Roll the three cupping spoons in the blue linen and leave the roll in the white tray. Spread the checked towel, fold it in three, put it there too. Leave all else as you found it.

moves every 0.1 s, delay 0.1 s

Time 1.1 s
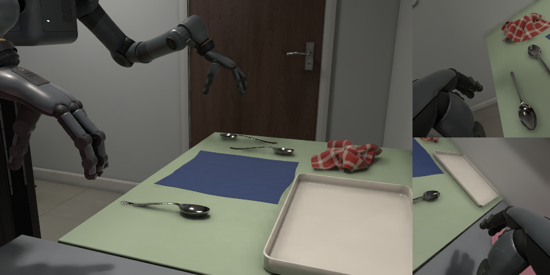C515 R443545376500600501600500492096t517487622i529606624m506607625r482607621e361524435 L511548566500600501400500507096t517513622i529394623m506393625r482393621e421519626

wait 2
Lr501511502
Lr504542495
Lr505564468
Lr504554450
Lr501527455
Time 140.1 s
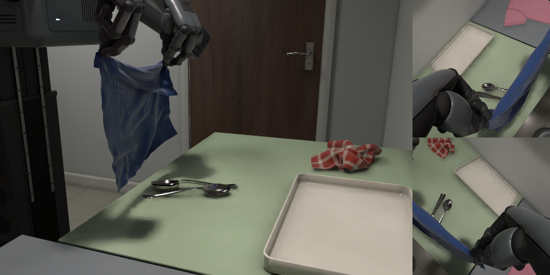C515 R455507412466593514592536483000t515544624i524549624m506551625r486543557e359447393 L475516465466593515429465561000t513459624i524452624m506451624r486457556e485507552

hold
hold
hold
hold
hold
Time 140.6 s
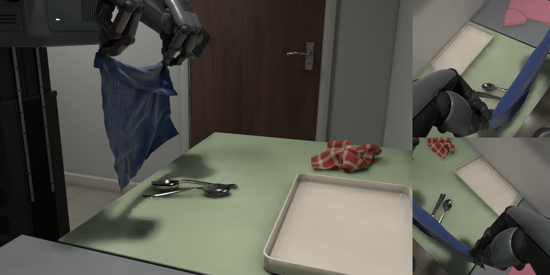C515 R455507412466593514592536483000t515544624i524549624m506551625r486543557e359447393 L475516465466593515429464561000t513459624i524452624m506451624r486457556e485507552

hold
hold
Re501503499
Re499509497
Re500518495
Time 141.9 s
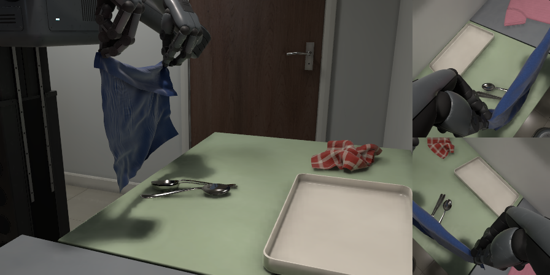C515 R455507412466593515592536483000t515544624i524549624m506551625r486543557e365482390 L475516465466593515429465561000t513459624i524452624m506451624r486457556e485507552

Re517542509
Re515532508
hold
hold
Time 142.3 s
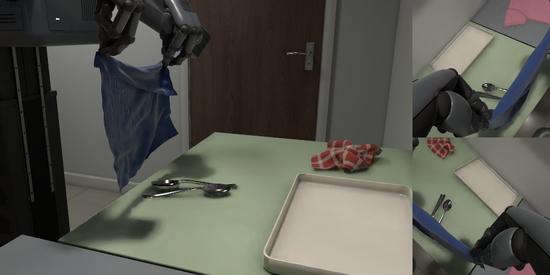C515 R455507412466593515592536484000t515544624i524548624m506551625r486543557e370495393 L475516465466593515429465560000t513459624i524452624m506451624r486457556e485507552

hold
hold
hold
hold
R502501510501500501500e502492497 L503501511501500501500e503496512
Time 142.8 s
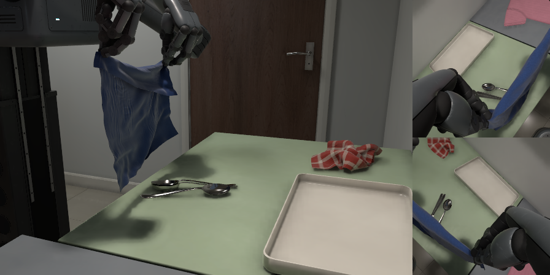C515 R455507412466593514592536483000t515544624i524548624m506551625r486543557e370495393 L475516465466593515429465561000t513459624i524452624m506451624r486457556e485507552

R505502522501500502500e504481493 L506502522501500502500e508491527
R508502534501500503500e508472489 L509503532501499503500e511483540
R509502541501500503500e518479491 L511504540502499504500e511476550
R509502543502500503500 L511504542502500504500e507472553
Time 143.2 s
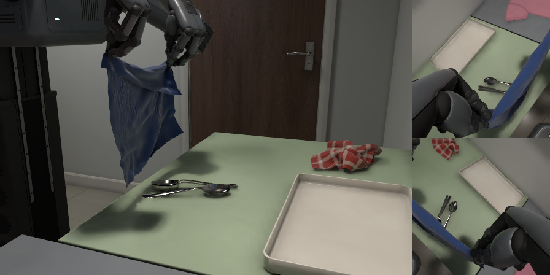C515 R457508422462591516590540484000t515544624i524548624m506551625r486543557e375486389 L478517476463592516429461559000t513459624i524452624m506451624r486457556e490500569

R509503542502500503500 L511503542502499504500e498481549
R509504541502500503500 L510503541502499504500e490492544
R509504542502500503500e537500502 L510504541502500504500
R510503542502500504500e538496503 L511505541502500504500
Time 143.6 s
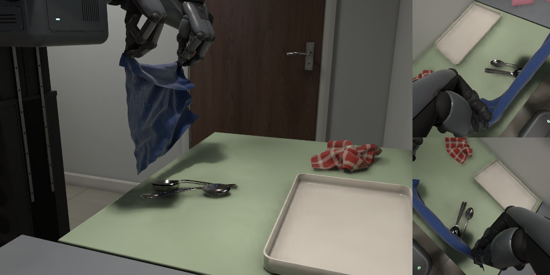C515 R462510441458589518588545485000t515544624i524548624m506551625r486543557e390486389 L483518494458589518431456558000t513459624i523453624m506451624r486457556e487494589

R510502542503500504500e539499507 L511504542502499504500
R509503543503500503500e537498508 L511504542503499503500
R509504542502500503500e538494510 L510504541503499503500
R509503541502500503500 L510504541502499504500
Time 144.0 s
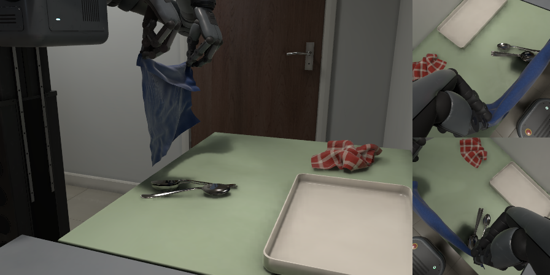C515 R466511460452586520585550487000t515544624i524548624m506551625r486543557e408485392 L488520513453586520433450555000t512459624i523453624m506451624r486457556e478490606

R509503541502500503500 L511504541502500504500
R509503542502500503500e536495517 L511505541502500503500
R510504540502500503500e533491517 L511506539502499503500
R513510530501500501500 L513511530
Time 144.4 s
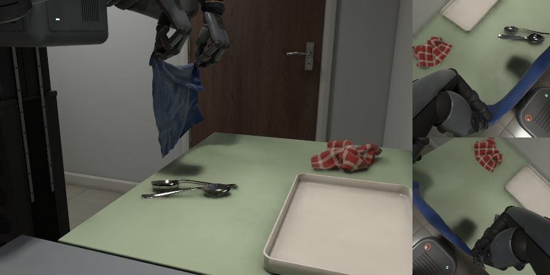C515 R470512476448583522583555488000t515544624i524548624m506551625r486543557e420485398 L492522529449583522435446554000t512459624i523453624m506451624r486457556e470485616

R516517517500500498500 L517516519501500499500
R519520503499500496500 L520519504499500496500e497513498
R522519493499500495500 L522519493498500495500e503519492
R525515489498500494500 L524516489498500494500e507516490
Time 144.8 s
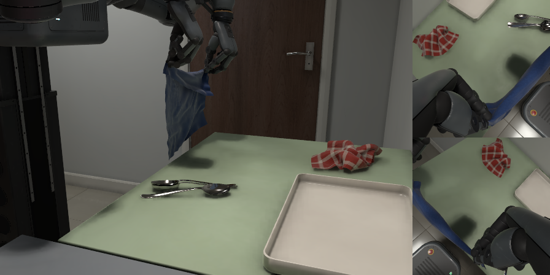C515 R478520484450584521584553488000t515544624i524548624m506551625r486543557e428486404 L500529537450584521434447553000t512459624i523453624m506451624r486457556e465487619

R526512488498500494500 L525512489498500494500
R523510490498500494500 L522509490498500495500
R518507492498501495500 L518507492498500495500
R510504495 L510504496
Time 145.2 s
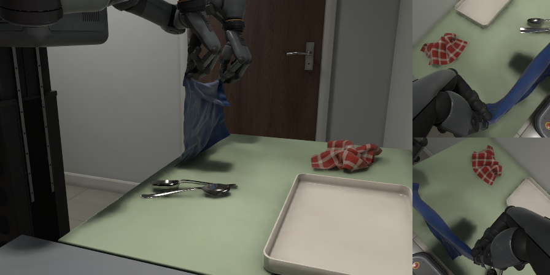C515 R489525479457588518588546487000t515543624i524548624m506551625r486543557e429487404 L511535532457588519430454555000t512459624i523453624m506451624r486457556e469491614

R503501499500500499500
hold
L499500500
hold
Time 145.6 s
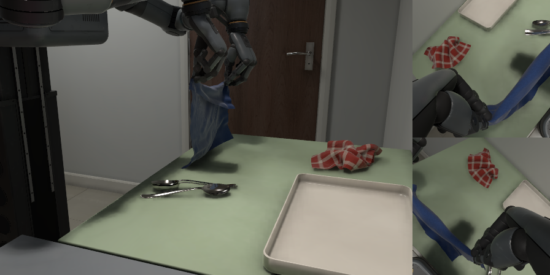C515 R491526478458589518588544486000t515543624i524548624m506551625r486543557e429487405 L512535532458589518429456555000t512459624i523453624m506451624r486457556e469492614

hold
hold
hold
hold
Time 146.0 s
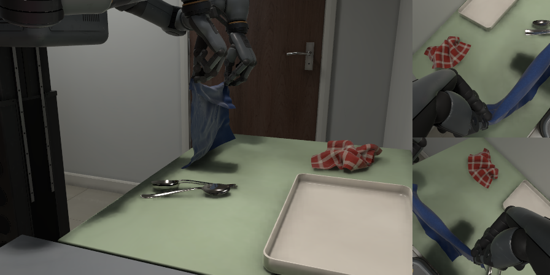C515 R491526478458589518589544486000t515543624i524548624m506551625r486543557e429487405 L512536532458589518429456555000t512459624i523453624m506451624r486457556e469492614

hold
hold
R507505497499500497500 L506504497499500497500
R514511494498500495500 L512509495498500495500
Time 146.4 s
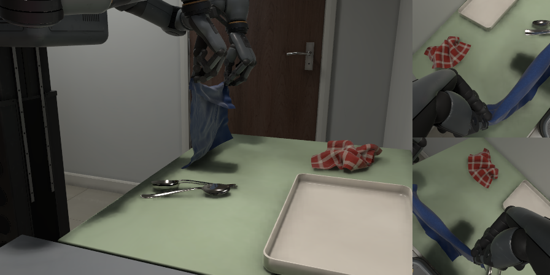C515 R491526478459589518589544486000t515543624i524548624m506551625r486543557e429487405 L513536532459589518429456555000t512459624i523453624m506451624r486457556e469492614

R520516491497500493500 L516512493497500493500
R524519490497500491500 L519515492497500492500
R525520490497500491500 L520515492496499491500
R525520490496500490500 L519515492496499490500
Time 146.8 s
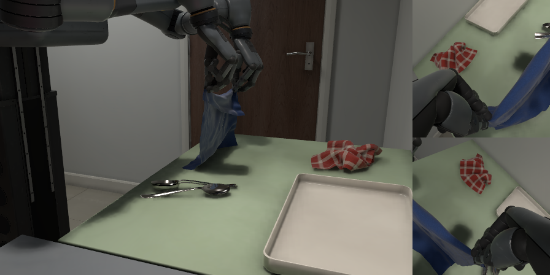C515 R499532475467593514592535485000t515543624i524548624m506551625r486543557e429489405 L519541529467593515426465557000t512459624i523453624m506451624r486457556e469495612

R524520490495500489500 L518516493496500490500
R523521491495500489500 L518516492495500489500
R522523491496500488500 L518516493495500487500
R521524491496500487500e497509502 L517517493494500487500
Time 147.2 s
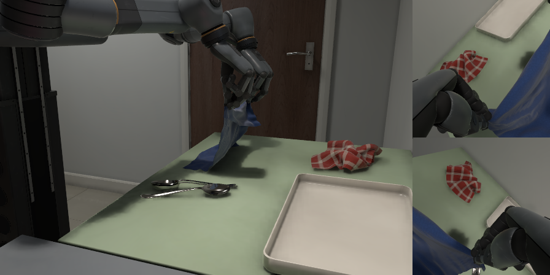C515 R512543469483598507597517483000t515543624i524548624m506551625r486543557e429493407 L529549524484598507421483559000t512459624i523453624m506451624r486457556e467501610

R521524491495500486500 L517517493494500486500
R521524491494500486500 L517517493494500485500
R519524492495500486500 L516516493494499485500
R519524492495501486500 L515515494494499486500
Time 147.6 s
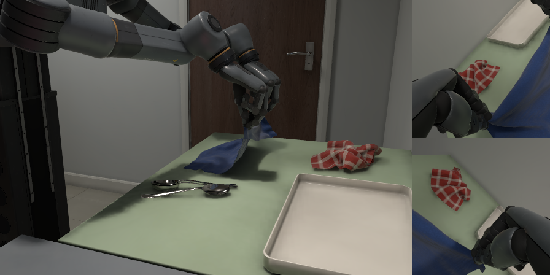C515 R522554465503600498598497482000t515543624i524548624m506551625r486543557e428499410 L538556521505600498420505559000t512459624i523453624m506451624r486457556e462509609

R518524493495501486500 L513515495494500486500
R516522494495500486500 L511513495494500486500
R512518495495500488500 L508510496495500489500
R508513496497500491500 L506507498497500493500
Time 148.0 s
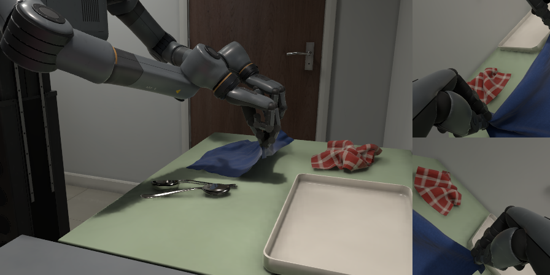C515 R530563461522597490596476483000t515543624i524548624m506551625r486543557e426506414 L544562518524596490423526558000t512459624i523453624m506451624r486457556e455517605

R504507498
hold
R500500501500500499500 L500499500500500499500
hold
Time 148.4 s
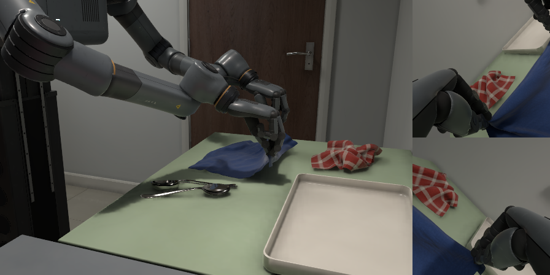C515 R532566461528595488594470484000t515543624i524548624m506551625r486543557e426508415 L545563518528595488424530557000t512459624i523453624m506451624r486457556e454519604

R500500500
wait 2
R500499499
R501499499
hold
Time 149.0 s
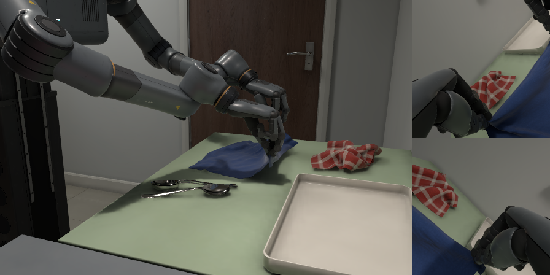C515 R532566461529595488594470484000t515543624i524548624m506551625r486543557e426508415 L545563518529595488424530557000t512459624i523453624m506451624r486457556e454519604

hold
hold
R500507500500500503500e504497502 L500508500501500502500
R501514499501500505500e506497504 L500516500501500504500
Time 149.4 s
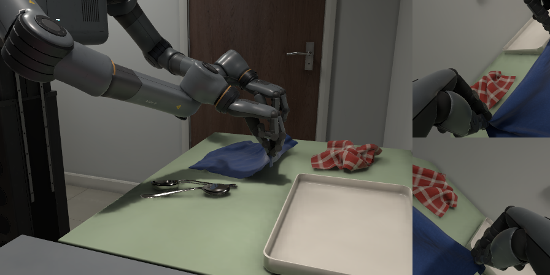C515 R532566461528595488594470484000t515543624i524548624m506551625r486543557e426508415 L545564518529595488424530558000t512459624i523453624m506451624r486457556e454519604

R503517499503500506500 L501521500502500505500
R503518499504500507500 L501521499503500506500
R503515498504500510500 L501518499504500509500
R502512499505500512500 L501515499504500511500t510461479
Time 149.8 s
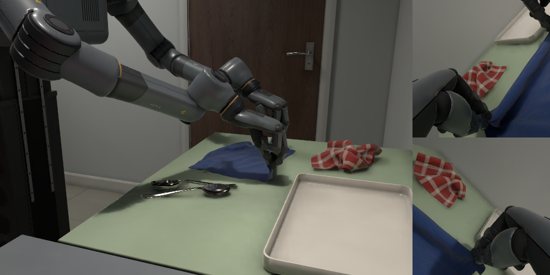C515 R532574460518598493597481483000t515544624i524548624m506551625r486543557e428507417 L545573518520598492422521558000t512459624i523453624m506451624r486457556e456519602

R501509499505500512500 L501511500505500512500
R501507500504500510500 L501509499505500512500
R501506500503500506500 L501508499503500509500
R500508499501500503500 L500508500502500504500
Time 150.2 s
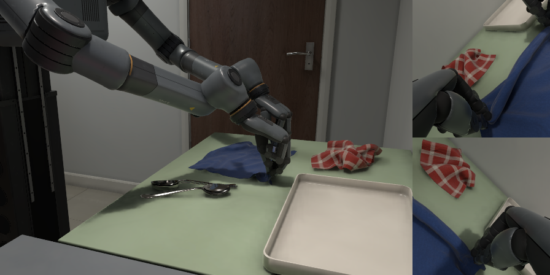C515 R533578460502600500598498482000t515543624i524548624m506551625r486543557e432505419 L545578518503600499419503559000t512459624i523453624m506451624r486457556e465515599

R499505500 L499505500501500501500
R499501500500500501500
R500500500 L500500500
hold
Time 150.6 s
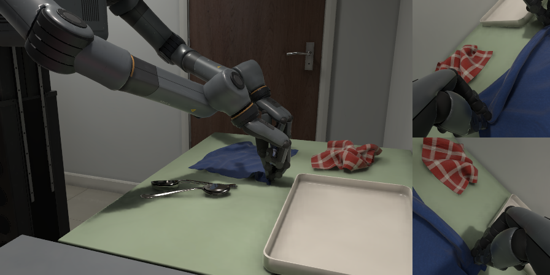C515 R533580460500600500598500482000t515543624i524548624m506551625r486543557e433505421 L545580518501600500419501559000t512459624i523453624m506451624r486457556e466515598

Rt508539479m500481488 Lt510462480i499518491
R501500500t506526488i499492496m500491493r500499502 L501500500t507476488i499507496m500507494r500501502
R502500499t503497499i501512501m500513501r500498506 L502500499t505502498i501485502m500487500r500501505
R504500498t502477500i502526501m500522501r500499507 L504500498t503521501i502475502m500477502r500502509
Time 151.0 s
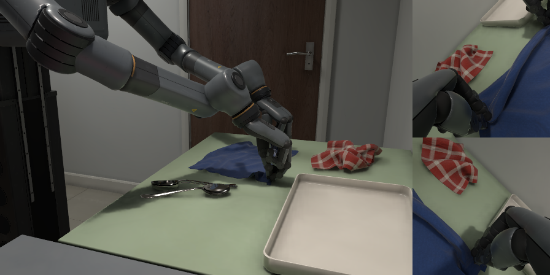C515 R533580460500600500598500482000t515545623i524551625m506553624r487542559e433505421 L546580517501600500419501559000t512458622i524452624m506447623r487458558e466515597

R505499498t502472500m500526500r500499505 L505500498t502527501i503470501m500474501
R505499498t501475500i502516499m500518499r500499505 L506499497t503526501i502478499r500501505
R505500498i501508499m500508499 L505499497t502512500i501490499m500492500r500500503
R503500498 Lt502503500m500498500
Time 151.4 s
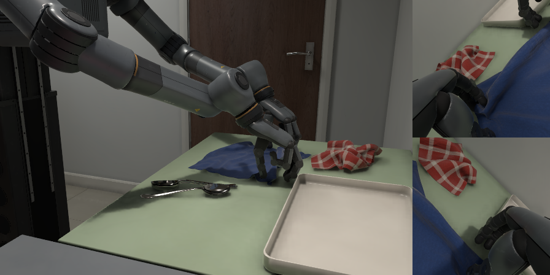C515 R535580459500600500598500482039t517519624i526573625m506576624r487541565e434505422 L548580516501600500419501559043t516483624i526423625m506423624r487460566e467515596

Lr500500501
Lt500499500i500501500
R500500500m500501500
R500499500 L500499500
R500491500 L501493500
R500481500 L501485500
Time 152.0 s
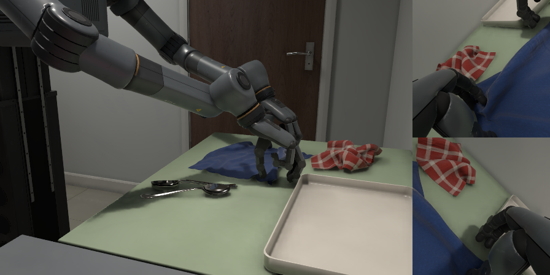C515 R535579459500600500598500482045t517516623i526577624m506577624r487540566e435504422 L548579516501600500419501559044t517484624i526423624m506423625r487460567e468515596

R495471501500499501500 L500475501500500501500
R487465502501498502500m500499500 L497469502501501502500
R475468504503497505500e491483476 L489468509502503505500
R465475507503495507500e488484475 L481471515502505508500
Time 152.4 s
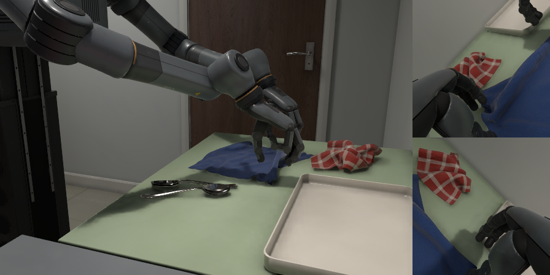C515 R532567460498600502599502484045t517516623i526577624m506577624r487540566e432498414 L547568517499600501420498560044t517484624i526423624m506422625r487460567e470509600

R460477509504494508500e486486477 L477474519503506509500
R460478509504494509500e485487479 L476476520503506510500
R461479508504494509500e486487481 L477477518503506510500
R463481508503495508500e487488484 L479479516503506509500
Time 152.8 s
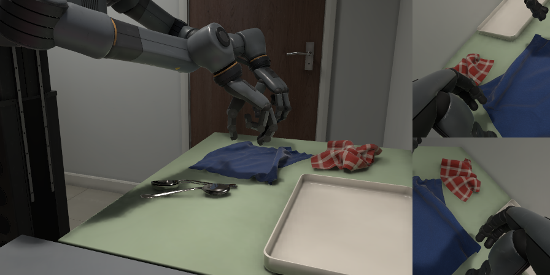C515 R514556464486599507599514493044t517516623i526577624m506577624r487540566e425493404 L537557526486599505426486566044t517484624i526423624m506422625r487460567e469499610

R471485506503496506500e490490488 L484484513502505507500
R481491504502497505500 L490490509502503505500
R491495502 L495496505
hold
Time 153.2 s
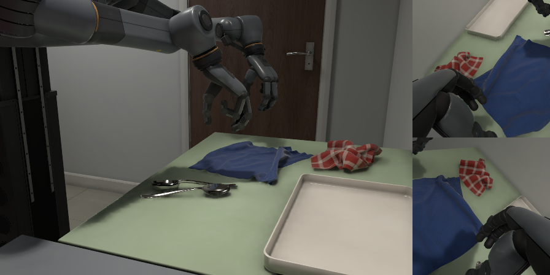C515 R503550466479597509598522499044t517516623i526577624m506577624r487540566e422489401 L531550531478597510432478570044t517484624i526423624m506422625r487460567e469494613

R500501500
hold
hold
hold
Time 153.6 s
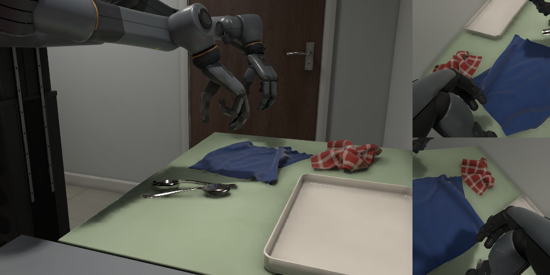C515 R503550466478597509597522499044t517516623i526577624m506577624r487540566e422489401 L531550531478597510432477570044t517484624i526423624m506422625r487460567e469494613

hold
R500500501
hold
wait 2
R496506505499503498500t500501500 L499505499499500498500t500495500i500505500m500505500
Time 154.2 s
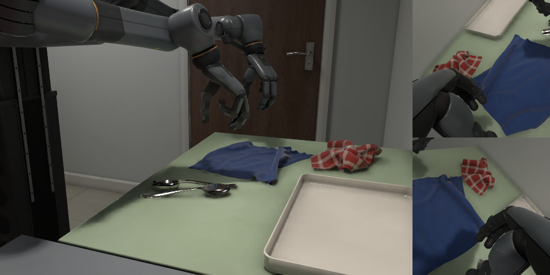C515 R503551466478597509597522499044t517516623i526577624m506577624r487540566e422490401 L531550531478597510432477570044t517484624i526423624m506422625r487460567e469494613

R493513512498506496500t500509499i500496499m500496499r500500499 L497511498498501496500
R489520520496510493500t500502500i500498500m500498500r500500501 L494519497497501493500t500495500m500505500
R486524526495513491500t500507500i500497500m500497500r500500499 L492526496496501491500t500496499
R484527528494514491500t501516497i499492499m500492498r500500498 L491528495495502490500t501487497i500506499m500506498r500500498
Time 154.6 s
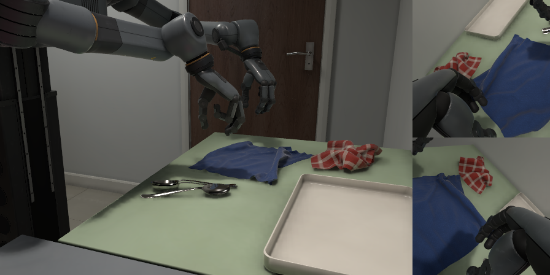C515 R500557473486599507598515487037t517521623i526574624m506574624r487540566e422499405 L529557529485599507432485571035t517479624i526428624m506428625r487460567e464498615

R485527527494513491500t500502500i500499500m500499500r500500501 L492527495495502490500t500498500i500501500m500501500r500500499
R488521521496510492500t500495501i500502501m500502501r500500501 L494521496496501492500t500491499i500505500m500505499r500500498
R492514515498507495500 L496514498498500495500t499506502i500498501m500498501r500500501
R496508507499504498500 L498507499499500497500
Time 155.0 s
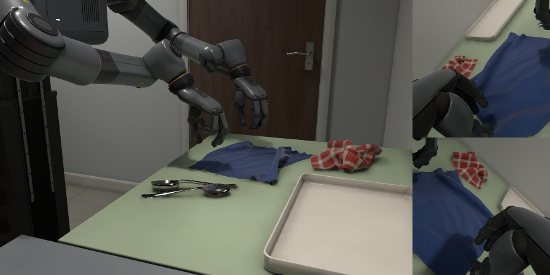C515 R495567483499600501595501469033t517524623i526573625m506573624r487540567e423509414 L527567528498600501432498573024t517471623i526431624m506431624r487460565e457504615

R499503502499501499500 Lt500506501
Lt500503500
hold
R500501500 L500501500
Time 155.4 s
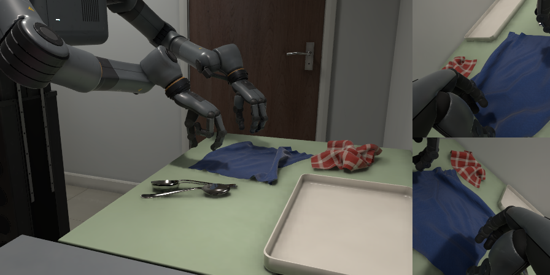C515 R494569484501600500594499467038t517520624i526574625m506574625r487540567e423510415 L527568527500600500432500573032t517477624i526429625m506429624r487460567e457505616

R500508499501500501500e501499500 L500508500
R500517499501500502500e500501502 L500516499
R501522499e498504504 L500523499
R500524499500500501500e498506505 L500525500501500501500
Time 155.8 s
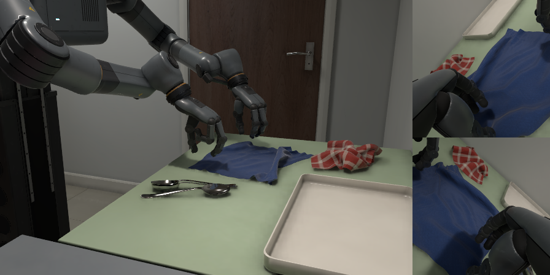C515 R494574484499600500594501467038t517520624i526574625m506574625r487540567e423510415 L527573527500600500432500574032t517478624i526429625m506429624r487460567e456506614

R500520499501500501500 L500520500
R500513500 L500512500
R500506500 L500506499
hold
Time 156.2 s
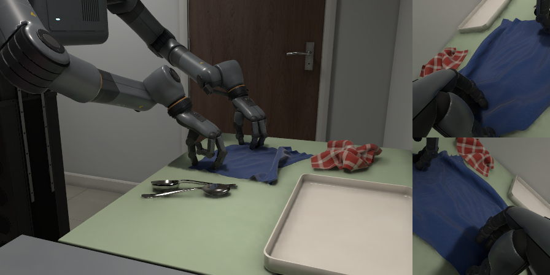C515 R495581484498600501594502467038t517520624i526574625m506574625r487540567e422513417 L527581527499600501432499574032t517478624i526429625m506429624r487460567e456510612

hold
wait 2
R499502500i500500499 L500502500
R500503500 L500503500
R500503500i500499499 Li500499500
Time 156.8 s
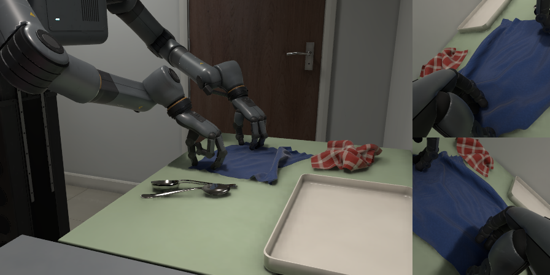C515 R494581484498600501594502467038t517520624i526574624m506574624r487540567e422513417 L527581527499600501432499573032t517478624i526430625m506429624r487460567e456510611

R500503500 L500504501500500500500
Ri500500501
hold
Li500499500
Lt501499500
hold
Ri500501500 Li500499500
R500504500499500500500
